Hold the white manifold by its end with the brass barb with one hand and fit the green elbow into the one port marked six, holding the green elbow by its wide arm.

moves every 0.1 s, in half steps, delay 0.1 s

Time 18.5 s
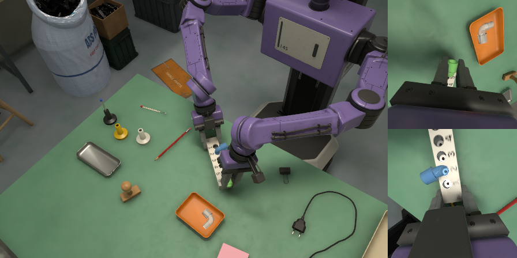C554 R498728397511592463402503478040e489660500 L509718356475595482407471478021e602678389

R501500494 L497524509493510497500
L493526509495524497500
L492528510497538496500
L490530512499548496500
L490528512501552496500
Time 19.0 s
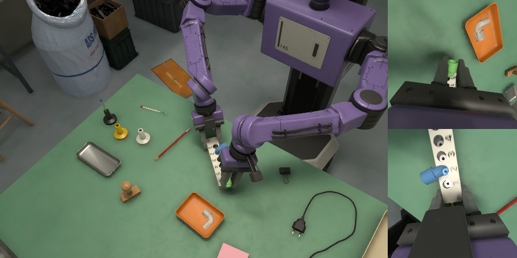C554 R498728398510593463402502478040e489660499 L508719356472594481405470493021e603678388

L490528514501552496500
L490528514501552496500
L490528514501552496500
L494528513501538496500
L500526510501508496500
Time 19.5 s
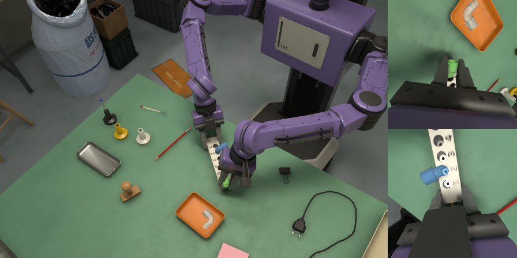C554 R498728398511593464403502477040e489660499 L506720357467594489408471525021e603679389

L503526508499480496500
L507524507499462496500
R500498490 L507524507502454498500
L508524509504452497500
L508522509504452497500
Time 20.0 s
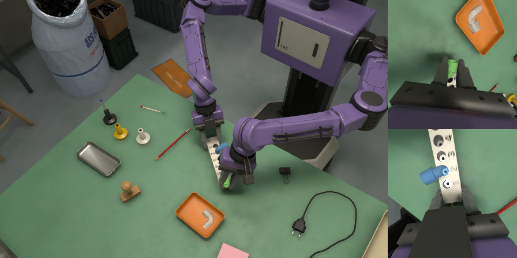C554 R498728398511593464403502477040e489660499 L507720356470594481404471505021e604679388

L508522509504452497500
R501498492 L505516507504460497500
R501498494 L505508503504474497500
R499500496 L502502500
L500498498
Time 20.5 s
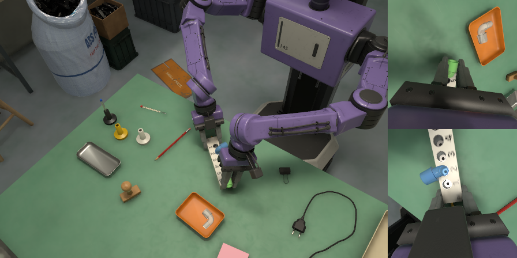C554 R498728398511593464403503477040e489660499 L509720356477594474406472482021e603677389

R500500498 L500496498
L500496500502498500500
hold
hold
L500498502
R500500500500504500518 L500500500500500500510
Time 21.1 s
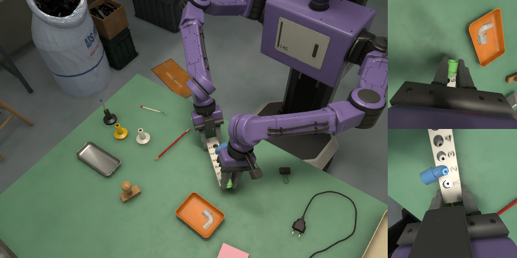C554 R498728397512592464403504478040e489660500 L509720356477594475406472482021e602677389

L500502500500500500509
hold
hold
R500498500 L502500502
R499488504 L505486503
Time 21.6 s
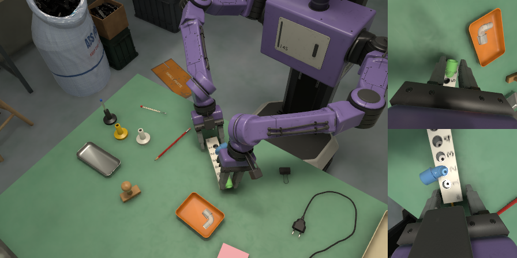C554 R498728397511592463402504479058e489659500 L509721356477594475406472482030e602677389

R498474511 L508470509
R498450521e494484525 L513448516
R497428529 L518430523
R500412536 L526412530
R505406540 L530402533
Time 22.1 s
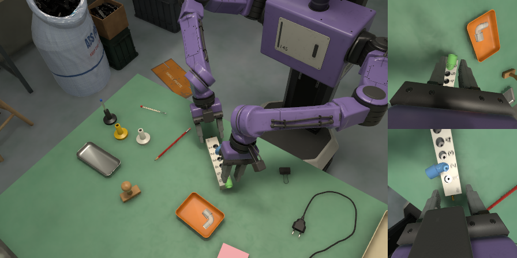C554 R498716402511592463402503479058e488655505 L512709360477594475406472482030e605672389

R508420533 L530414531
R508442525 L523434524
R504468513 L513464514
L505484505
hold
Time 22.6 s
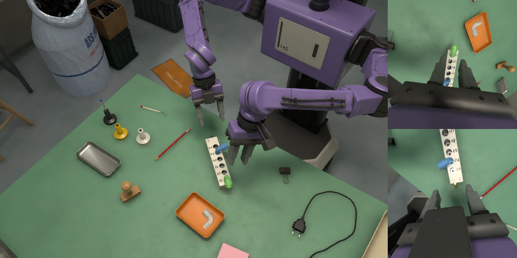C554 R499707406511592463402504479058e489650510 L515698364477594475406472482030e609665389

hold
hold
hold
hold
hold
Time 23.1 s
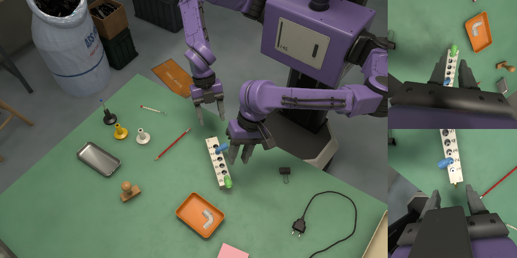C554 R499706406511592463402504479058e489650510 L515698364477594475406472482030e609665389

hold
hold
hold
hold
hold
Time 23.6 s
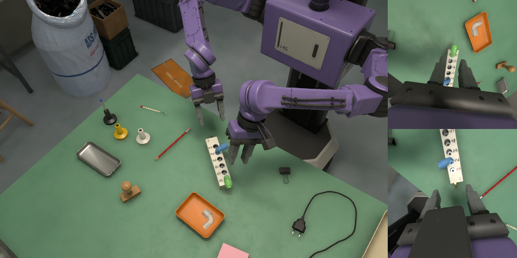C554 R499706406511592463402504479058e489650510 L515698364477594475406472482030e609665389

done
